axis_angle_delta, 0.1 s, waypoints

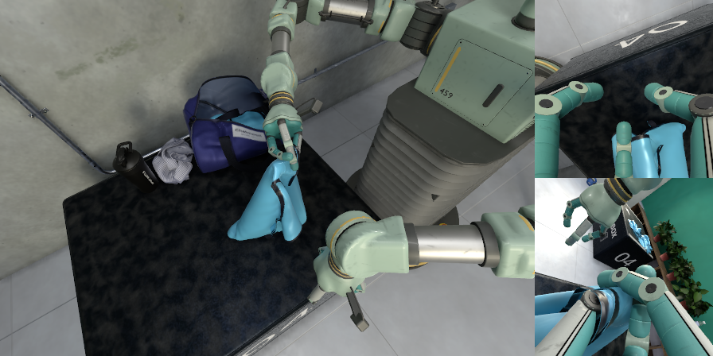R 599 -68 382, 49 85 -21, 83 -38 41, 28, tips 0 16 137, 0 -20 137, 29 4 128. L 637 151 226, 8 0 -100, 98 18 8, 50, tips 0 33 147, 29 -17 147, -29 -16 147. Camera 766 204 834, -22 -50 -83, -85 52 -9

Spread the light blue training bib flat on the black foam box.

right position: -0.1 0.0 0.0; gripper: 4.6; thumb: 0.0 1.0 -1.0; index: -3.0 0.3 -2.2; middle: -0.1 -2.0 -0.9
left position: -0.1 0.0 0.1; rotation: -0.02 -0.53 -0.85 0.5; gripper: 5.1; thumb: 0.0 0.0 0.0; index: 0.0 0.0 0.0; middle: 0.0 0.0 0.0
